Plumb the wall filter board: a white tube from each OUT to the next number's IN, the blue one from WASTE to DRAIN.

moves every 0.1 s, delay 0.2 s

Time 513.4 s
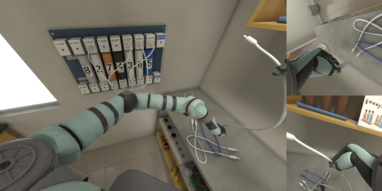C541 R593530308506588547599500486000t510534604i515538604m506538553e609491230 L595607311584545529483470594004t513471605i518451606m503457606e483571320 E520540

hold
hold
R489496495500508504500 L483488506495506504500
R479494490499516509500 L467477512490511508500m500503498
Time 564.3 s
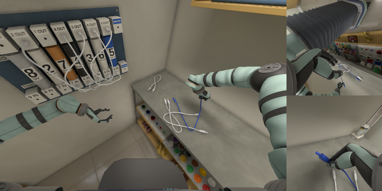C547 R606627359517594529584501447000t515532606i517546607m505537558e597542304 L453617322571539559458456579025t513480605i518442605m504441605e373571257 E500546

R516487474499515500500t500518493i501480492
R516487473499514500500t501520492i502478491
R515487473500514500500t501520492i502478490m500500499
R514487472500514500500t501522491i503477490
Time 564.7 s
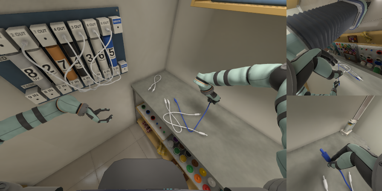C547 R613622348524594523569500428000t514533605i515547607m505537557e604537299 L453617322571539559458456579025t513480605i518442605m504441605e373571257 E500546

R514488471499514500500i503476489m500500499
R514488472499514500500t502523490i504475488m500500499
R513487472499514500500t503524490i505474488m500500499
R513487471500513500500t503525489i505473487m500500499
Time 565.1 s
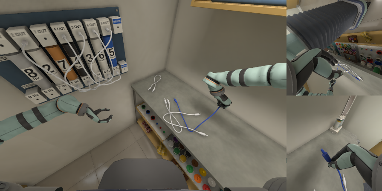C547 R620616336528594518552501415000t513533605i514546606m505537556e611532292 L453617322571539559458456579025t513480605i518442605m504441605e373571257 E500546

R512489475500511500500t503526488
R506493486499507500500t503527487i506471485m500500499
R501497496t503528487
Rt503529486i506470484m500501499
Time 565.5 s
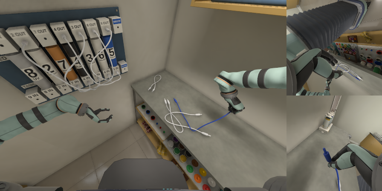C547 R626612324531594512535501406000t513533605i513546606m506537555e618528284 L453617322571539559458456579025t513480605i518442605m504441605e373571257 E500546

Rt503530485i506469483m500501499
hold
R501498498m500500499
R506499492500502500500i506469483
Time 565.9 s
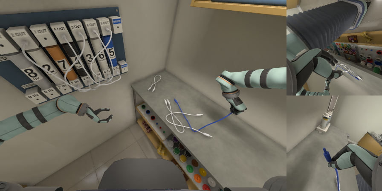C547 R626611323531594511533500405000t513533605i514546606m506538554e618528284 L453617323571539559458456579025t513480605i518442605m504441605e373571257 E500546

R513500485500504500500t503530485
R518501481500505500500
R519501480500506500500
R518501479500507499500t503529486
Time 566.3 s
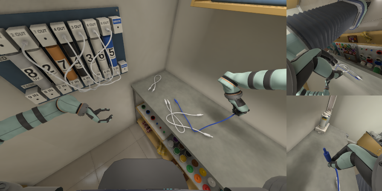C547 R629611320531594510530500405000t513533605i514546606m506538553e620528281 L453617322571539559458456579025t513480605i518442605m504441605e373571257 E500546

R518501479500507499500t503527488i506472486e513506481
R519501479500506500500t502519492i504479491m500500499
R519501478500506500500t501516494i503482493
R517500477500507500500
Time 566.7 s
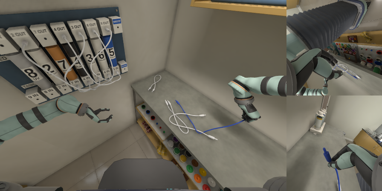C547 R637613311533594507520500402000t513533605i513546606m506538553e625529274 L453617323571539559458456579025t513480605i518442605m504441605e373571257 E500546

R516500478500508500500
R515499479500508499500
R513499478500507499500
R512499478500507500500
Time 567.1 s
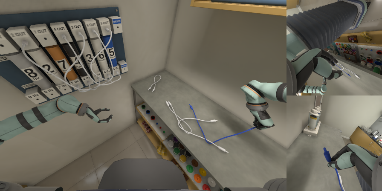C547 R645613302533594503509500400000t514533605i515546606m506538552e629530266 L453617323571539559458456579025t513480605i518442605m504441605e373571257 E500546

R511499479500508500500
R511499478500508500500
R511499476500509500500
R510498475500509500500
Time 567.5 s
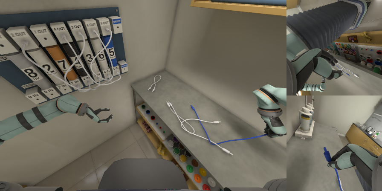C547 R651614293534594499497500400000t514533605i515546606m506538552e631530259 L453617323571539559458456579025t513480605i518442605m504441605e373571257 E500546

R510498476500509500500
R507499483500507500500
hold
R500498498
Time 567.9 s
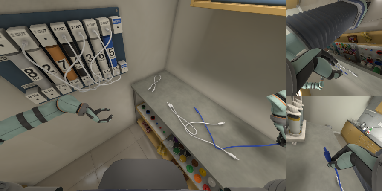C547 R656614282533594495484500401000t514533605i515546606m506538552e633530252 L453617323571539559458456579025t513480605i518442605m504441605e373571258 E500546

hold
hold
hold
E495500
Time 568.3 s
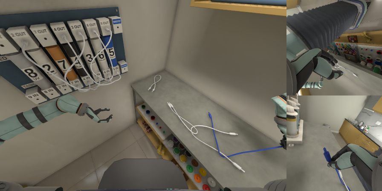C547 R657614280533594494481500402000t514533605i515546606m506538552e633530251 L453617323571539559458456579025t513480605i518442605m504441605e373571258 E500546

E476502
E449505
E429507
E428508
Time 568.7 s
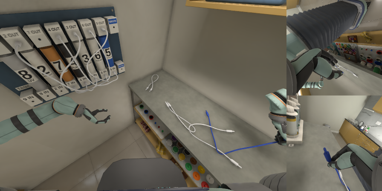C548 R654614289533594496487500401000t514533605i515546606m506538552e632530258 L448617320567539563454456577025t513480605i518442605m504441605e372571251 E497546

E449505
hold
hold
hold
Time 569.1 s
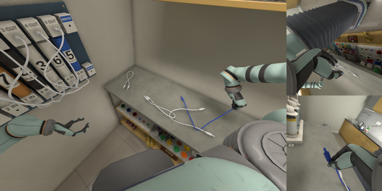C549 R632613328533594505514500401000t514533605i515546606m506538552e619529292 L425616302548539579435456561025t513480605i518442605m504441605e371571215 E481548

hold
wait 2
R496489498503500500500
R493479496505499500500
R493476495506499501500
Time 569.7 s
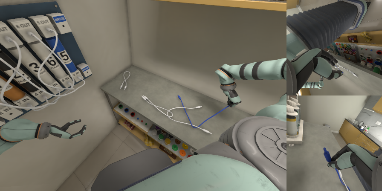C549 R630613331533594506516500401000t514533605i515546606m506538552e618529295 L424616301546539580433456560025t513480605i518442605m504441605e371571212 E480548

R493476495506500501500t501519492i502479491m500500501
R492476495506500500500t501522491i503477489
R492476496506500500500t501524490i503474488
R492476496506500501500t503527488i505472486
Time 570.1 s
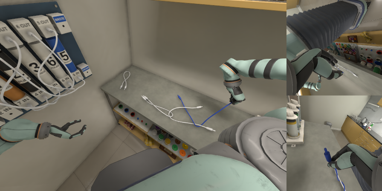C549 R627604330532594514517509402000t514533605i515546606m506538552e622527285 L424616300546539580433456560025t513480605i518442605m504441605e371571212 E480548

R492477496506499501500t503529486i506470484
R493477496506499500500t503530485i506469483
R493476495506500501500
R492476495506500501500
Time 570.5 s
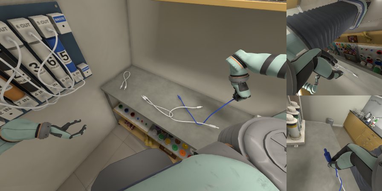C549 R623594329531592524518519403000t513533605i514546606m506538553e625527277 L424616301546539580433456560025t513480605i518442605m504441605e371571212 E480548

R492477496506500500500
R492477496506500501500
R493477496506499501500
R493479497506499500500
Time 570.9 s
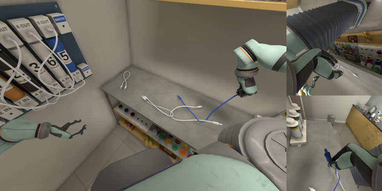C549 R620584328530589533518529406000t513533605i514545606m506538553e626527270 L424616301546539580433456560025t513480605i518442605m504441605e371571212 E480548

R494482497505500500500e499494493
R496487497503500501500e499493494
R498493498e499496498
R499496499
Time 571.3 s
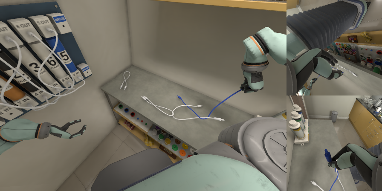C549 R616575327529586541519537409000t513534605i514545606m506538553e627526265 L424616301546539580433456560025t513480605i518442605m504441605e371571212 E480548

R500497499
R500497499501500500500
hold
hold
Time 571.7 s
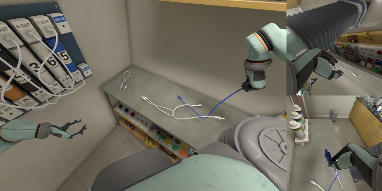C549 R616573327528586542519538409000t513534605i514545606m506538553e627525265 L424616301546539580433456560025t513480605i518442605m504441605e371571212 E480548

hold
R490493497504498502500
R481487495508497503500
R479484495510496503500
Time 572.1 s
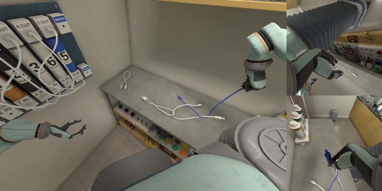C549 R615573327528586544519540410000t513534605i514545606m506538553e627525264 L424616301546539580433456560025t513480605i518442605m504441605e371571212 E480548

R479484495509496504500
R480485496508497504500
R482484499508497503500
R482483502507497503500
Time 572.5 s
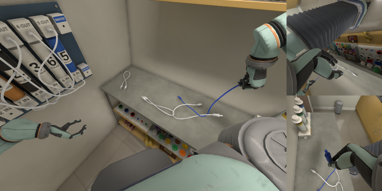C549 R606566325521580557521553418000t513534605i514545606m506538553e627527261 L424616301546539580433456560025t513480605i518442605m504441605e371571212 E480548

R481482503506497503500
R480480504506498503500
R481478506505498503500
R482478507504498502500
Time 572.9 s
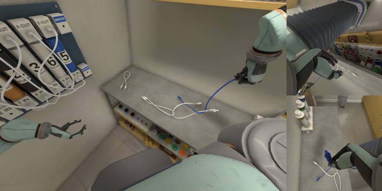C549 R597559327515574566522562425000t513534605i514545606m506538553e627527262 L424616301546539580433456560025t513480605i518442605m504441605e371571212 E480548

R483479507504498502500
R484480507505498502500
R484480506505498502500
R484479506504498502500
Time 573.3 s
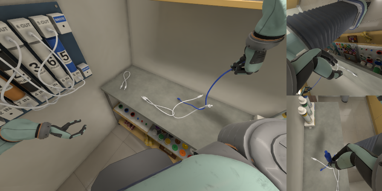C549 R589550330511570571522568430000t513534605i514545606m506538553e626525268 L424616301546539580433456560025t513480605i518442605m504441605e371571212 E480548

R484480506504499501500
R485482506504499501500
R487484505503498502500
R492489503502499501500
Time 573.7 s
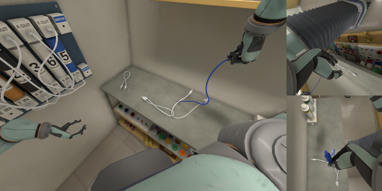C549 R581541334508565575522572435000t513534605i514545606m506538553e624522276 L424616301546539580433456560025t513480605i518442605m504441605e371571212 E480548

R496493501502500500500
hold
R500497499
hold
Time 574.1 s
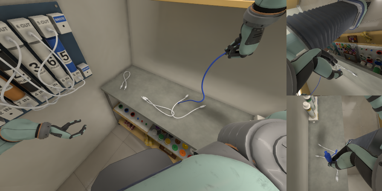C549 R578537335507563577522575437000t513534605i514545606m506538553e622521280 L424616301546539580433456560025t513480605i518442605m504441605e371571212 E480548

hold
hold
hold
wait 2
R500492497501497504500
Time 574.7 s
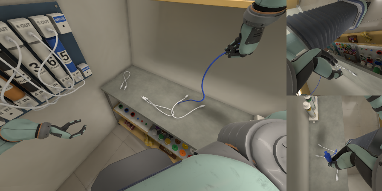C549 R578537336506563577522575437000t513534605i514545606m506538553e622521280 L424616301546539580433456560025t513480605i518442605m504441605e371571212 E480548

R500485497502495508500
R501483496502495509500
R501484496502496508500
R501484497502496508500
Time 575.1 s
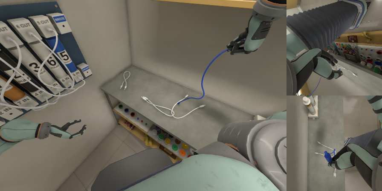C549 R578533335498562579519577440000t513534605i514545606m506538553e623521279 L424616301546539580433456560025t513480605i518442605m504441605e371571212 E480548

R501484497502495508500
R500485497502495507500
R500487498502496506500e502505500
R500491498502498504500e501504501
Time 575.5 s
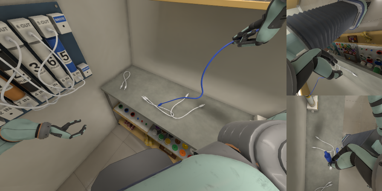C549 R577527334485559579514581443000t513534605i514545606m506538553e624522276 L424616301546539580433456560025t513480605i518442605m504441605e371571212 E480548

R500495499501499502500
R500497499
R500497498500500501500
hold
